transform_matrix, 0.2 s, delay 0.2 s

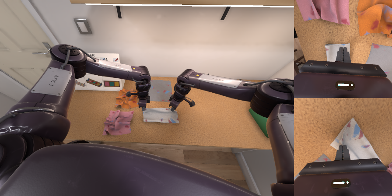R 510 -70 51, -10 5 -99, -91 39 11, 2. L 458 135 55, -14 -3 -99, 97 20 -15, 2. Base. Camera 128 19 667, 57 15 -81, 26 -97 0
right matrix: -0.395 -0.913 -0.100 0.510 -0.919 0.392 0.047 -0.070 -0.004 0.111 -0.994 0.051; gripper: 0.002
left matrix: -0.205 0.968 -0.145 0.458 0.979 0.203 -0.030 0.135 0.000 -0.148 -0.989 0.055; gripper: 0.002
base: 0.000 0.000 0.000

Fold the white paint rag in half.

right matrix: -0.403 -0.907 -0.121 0.519 -0.915 0.399 0.057 -0.069 -0.004 0.134 -0.991 0.028; gripper: 0.001
left matrix: -0.204 0.966 -0.159 0.467 0.979 0.201 -0.035 0.137 -0.001 -0.163 -0.987 0.028; gripper: 0.001
